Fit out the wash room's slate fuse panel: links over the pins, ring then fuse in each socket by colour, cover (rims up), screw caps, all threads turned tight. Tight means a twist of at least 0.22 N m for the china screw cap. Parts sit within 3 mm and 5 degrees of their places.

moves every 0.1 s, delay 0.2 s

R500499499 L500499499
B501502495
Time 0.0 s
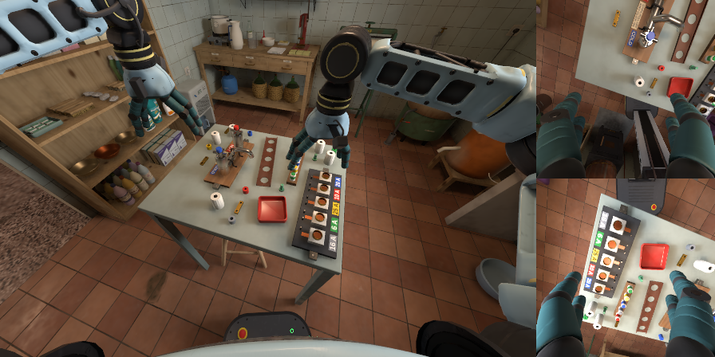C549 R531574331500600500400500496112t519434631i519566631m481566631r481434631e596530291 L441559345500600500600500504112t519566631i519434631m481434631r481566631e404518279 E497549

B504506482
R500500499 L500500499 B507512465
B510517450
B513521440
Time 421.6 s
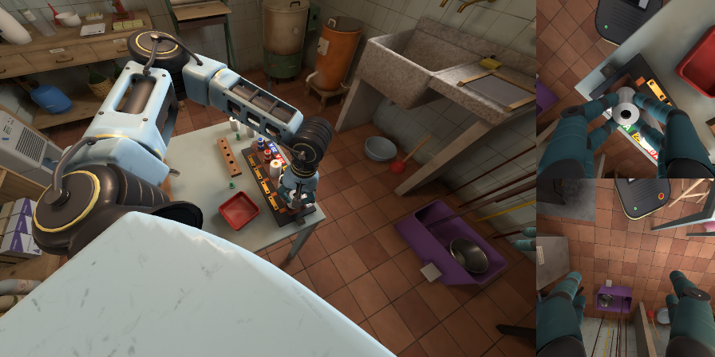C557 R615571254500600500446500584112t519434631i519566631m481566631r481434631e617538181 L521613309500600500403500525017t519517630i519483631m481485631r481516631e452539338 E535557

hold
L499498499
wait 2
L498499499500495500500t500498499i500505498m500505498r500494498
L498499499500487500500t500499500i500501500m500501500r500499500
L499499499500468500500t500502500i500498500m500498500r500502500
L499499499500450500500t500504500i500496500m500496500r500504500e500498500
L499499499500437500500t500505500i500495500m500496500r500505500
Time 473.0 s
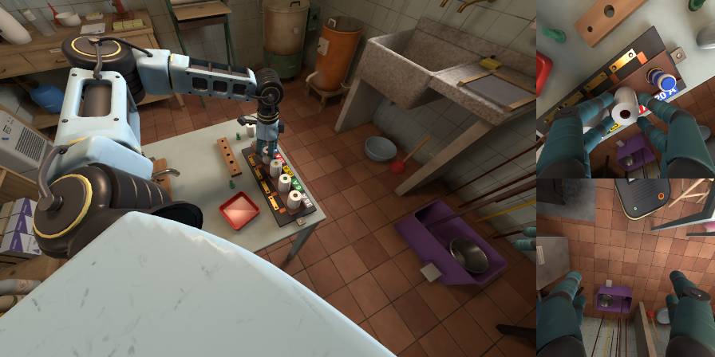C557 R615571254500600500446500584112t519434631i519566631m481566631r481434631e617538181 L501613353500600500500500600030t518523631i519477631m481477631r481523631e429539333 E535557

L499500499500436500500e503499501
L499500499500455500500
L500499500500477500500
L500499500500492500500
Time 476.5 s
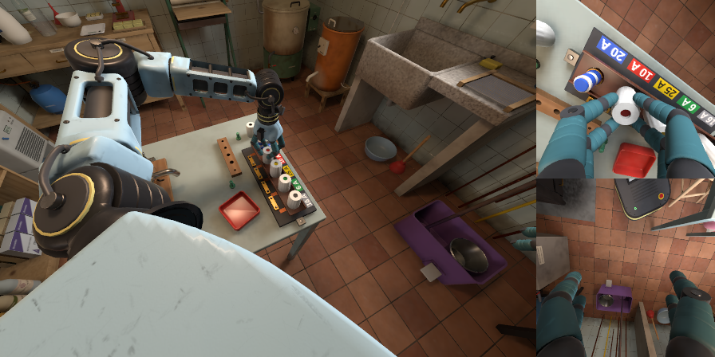C557 R615571254500600500446500584112t519434631i519566631m481566631r481434631e617538181 L501613353499600500573500431017t519517630i519483631m481485630r481515630e429541333 E535557

L500499500500566499500e500500500
L500499500500562500500
L500499499500544500500
L500499499
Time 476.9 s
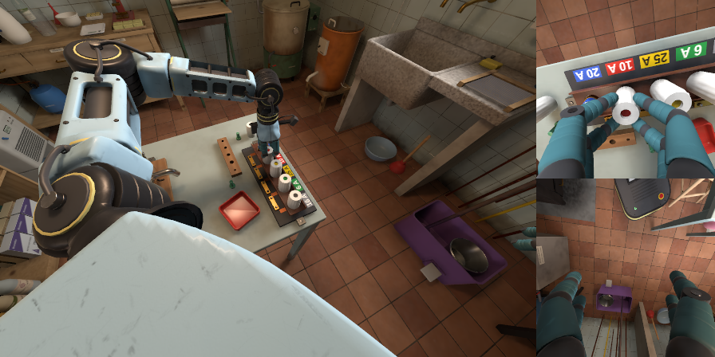C557 R615571254500600500446500584112t519434631i519566631m481566631r481434631e617538181 L501613353500600500501500400017t519517630i519483631m481485630r481515630e429540333 E535557

hold
hold
Lt499493498i501512495m501510496r501489496
L500499499500503500500t499494499i501510496m501508497r501492497
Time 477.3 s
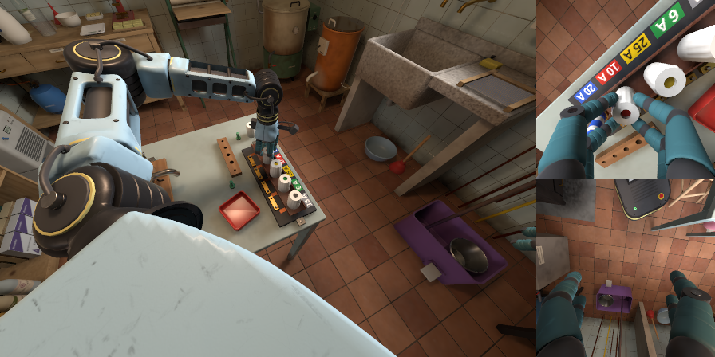C557 R615571254500600500446500584112t519434631i519566631m481566631r481434631e617538181 L501613353500600500473501404017t519517630i519483631m481485630r481515630e429541332 E535557

L500499499500520500500i501510496m501508497r501492497
L500499499500535500500i501510496m501508497r501492497
L500499499500532500500t500493498i501511496m501509497r501491497
Lt500494498i501510496m501508497r501491497
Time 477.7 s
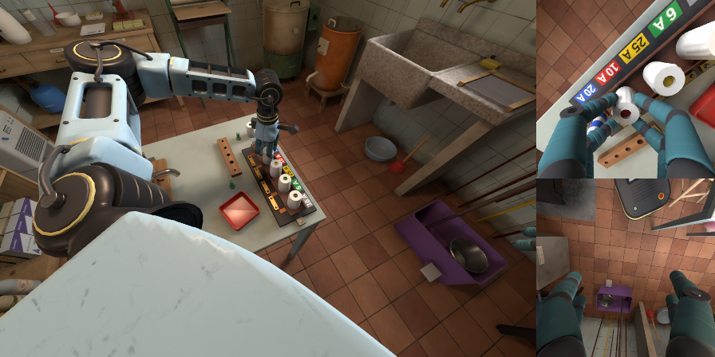C557 R615571254500600500446500584112t519434631i519566631m481566631r481434631e617538181 L501613353500600500461500408018t518517631i519483630m481485630r481516630e429541332 E535557

hold
hold
Lt500493497i501512495m501510496r501490496
L500499499500503500500t500491497i501514495m501512495r501487495
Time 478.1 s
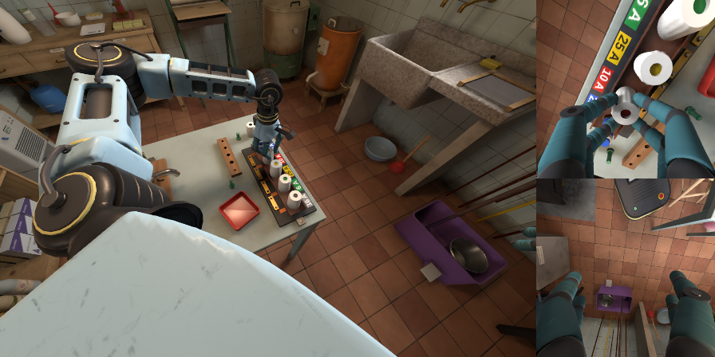C557 R615571254500600500446500584112t519434631i519566631m481566631r481434631e617538181 L501613353500600500441500419018t519517631i519483630m481485630r481516630e429541332 E535557

L500499499500519500500i501515494r501486494e504496501
L500499499500535500500i501515494m501512495r501487495
L500499499500532500500t499493497i501513495m501510496r501489496
Lt499492497i501514494m501511495r501487495
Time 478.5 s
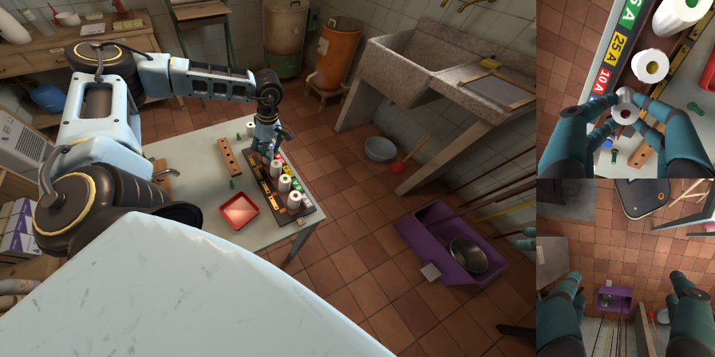C557 R615571254500600500446500584112t519434631i519566631m481566631r481434631e617538181 L501613353500600500427500431017t519517630i519483630m481485630r481515630e429540332 E535557

Lt499491497i501515494m501512495r501486495
Li501516494m501512495r501486494
L500499499500501500500i501515494m501512495r501486494
hold
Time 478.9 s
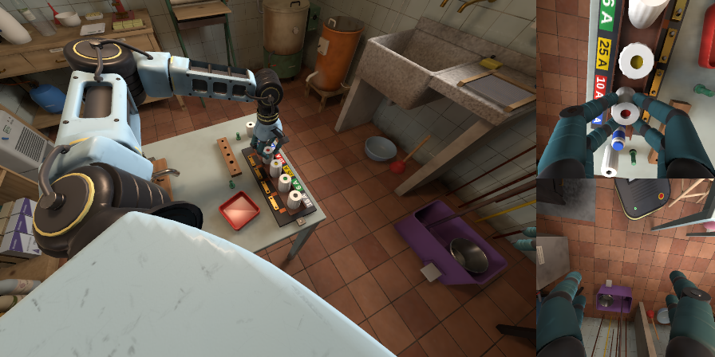C557 R615571254500600500446500584112t519434631i519566631m481566631r481434631e617538181 L501613353500600500417500444017t519516630i519483630m481486630r481516630e429540333 E535557

hold
L500499499500510500500
L500499499500519500500
L500499499500518500500t499492497i501516494m501511495r501486494
Li501516494m501511496r501486494
hold
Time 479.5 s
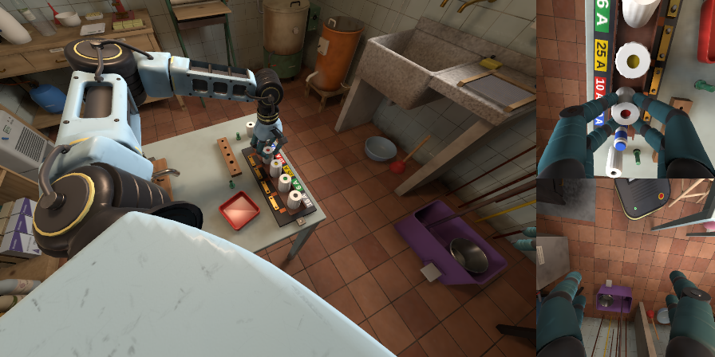C557 R615571254500600500446500584112t519434631i519566631m481566631r481434631e617538181 L501613353500600500411500454017t519516630i519483630m481486630r481516630e429541333 E535557

Li501516493m501510496r501486494
Li501516493m501509496r501486494
L500499498500500500500t499494498i501512496m501507498r501489496
L500498498500496500500t500498499i500504499m500502499r500496499
L500498498500489500500t500501500i500499500m500499500r500501500
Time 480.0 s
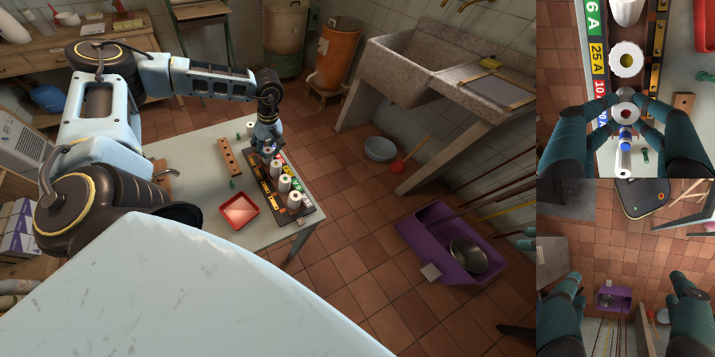C557 R615571254500600500446500584112t519434631i519566631m481566631r481434631e617538181 L501613353500600500409500458017t520516630i519483630m481487630r481516630e429541333 E535557

L500499498501473500500t500503500i500497500m500497500r500503500
L500499498501456500500t500504500i500495500m500496500r500505500
L500499498500445500500i500496500r500504500e500498500
L499499499500441500500i500498500
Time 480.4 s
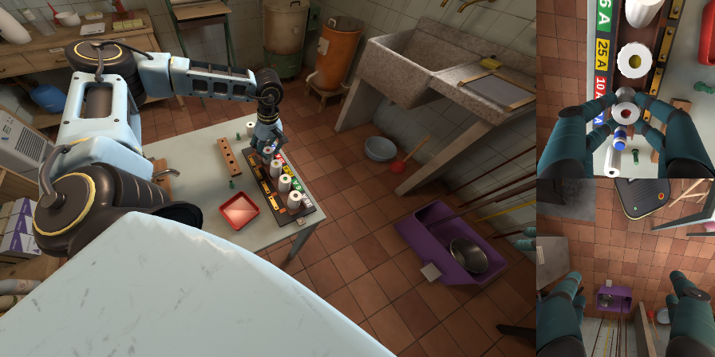C557 R615571254500600500446500584112t519434631i519566631m481566631r481434631e617538181 L501613353500600500425500434023t520519630i519480631m481483630r481519630e429541333 E535557

L499499499500440500500
L499500499500439500500m500501499
L499500499500439500500e501497500
L499500499501443500500
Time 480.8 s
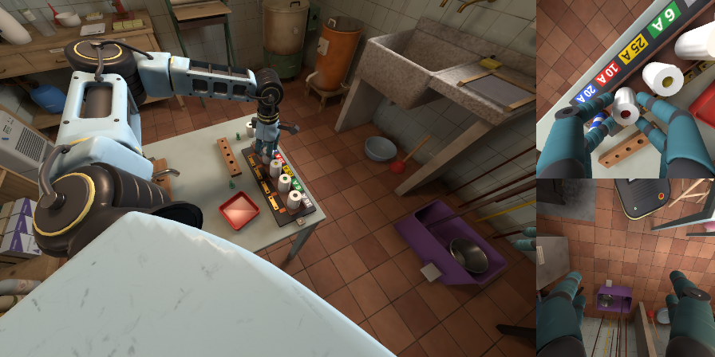C557 R615571254500600500446500584112t519434631i519566631m481566631r481434631e617538181 L501613353500600500497500400027t520521630i519478631m481481630r481521631e429541333 E535557

L499499499501460500500
hold
L499499499500493500500
Lm500502500
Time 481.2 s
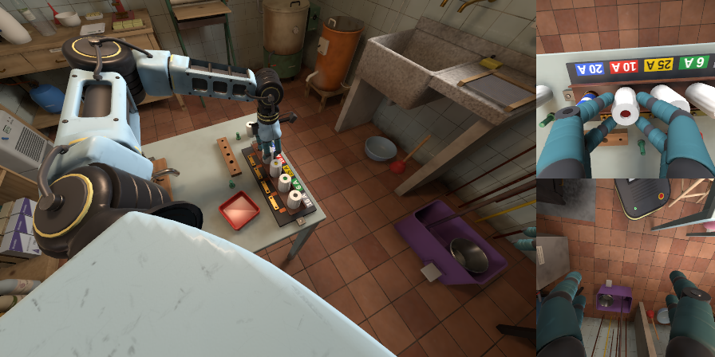C557 R615570254500600500446500584112t519434631i519566631m481566631r481434631e617538181 L501613353500600500539500408027t520521630i519478631m481481630r481521631e429540333 E535557

hold
Lt499497501i500504501m500502501r500496501
Lm500497501
L500500499500502500500t499496500i500504500r500496500
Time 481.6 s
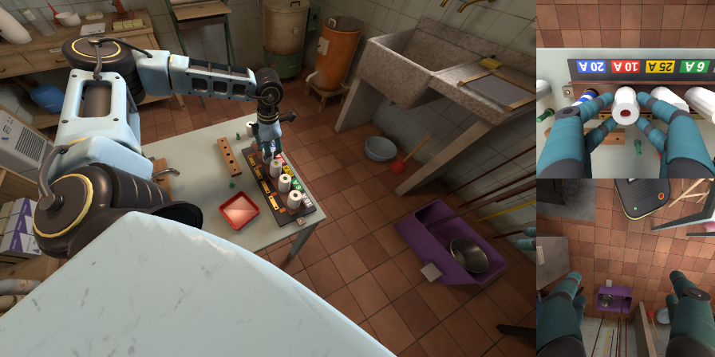C557 R615570254500600500446500584112t519434631i519566631m481566631r481434631e617538181 L501613353500600500541500409026t520520631i519478631m481481630r481521631e429540333 E535557

L500500499500512500500t499495500i500506500r500495500
L499500500500523500500t500497499i500506498m500506499r500494498
L499500500500533500500t500495498i500512496m500512497r500489496
L499500500500537500500t500493497i500515494m500516495r500484494
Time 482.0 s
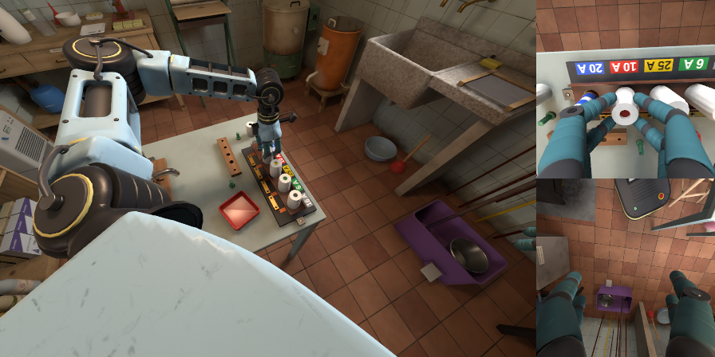C557 R615570254500600500446500584112t519434631i519566631m481566631r481434631e617538181 L501613353500600500529500404018t519516631i519482632m481480631r481518632e429540333 E535557

L499499500500539500500i500512495m500511496r500486494
L499499499500538500500i500513495m500510497r500484494
L499499499500527500500t498494498i500515494m500510496r500482493
L499499499500515500500t498495498m500509497
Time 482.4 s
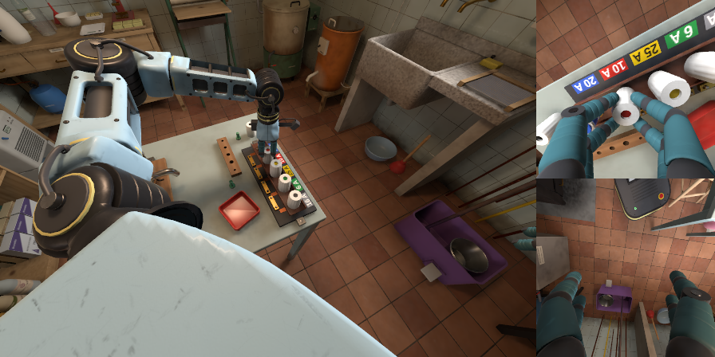C557 R615570254500600500446500584112t519434631i519566631m481566631r481434631e617538181 L501613353500600500485500401013t521513630i519484631m481486630r481517631e429540333 E535557

Li500516493m500508497r500482492
Lm500507497
hold
Lt499497499i500513495m500505498r500487495
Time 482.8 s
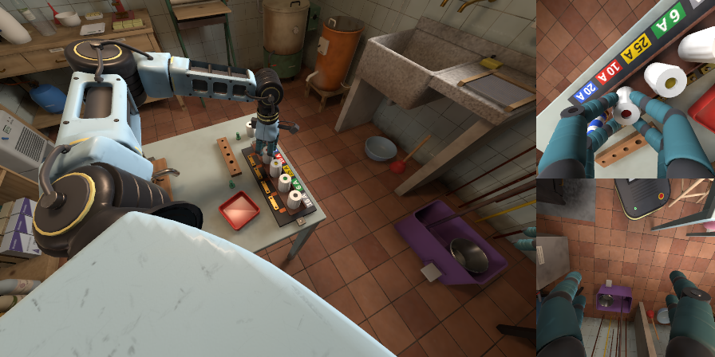C557 R615570254500600500446500584112t519434631i519566631m481566631r481434631e617538181 L501613353500600500474500404014t522512629i519482631m481487630r481517631e429541332 E535557

Lt499499500i500504499m500502500r500496499
Lt500501500i500499500m500499500r500501500
Lt499504500i500497500m500497500r500503500
Lt499506500i500496500m500495500r500505500
Lt498510501i500494500m500490501r500507500
L501499499t498510501i500494500m500489501r500505500
Lt497508501i500498500m500489501r500502500
L500498499t498502501m500495501
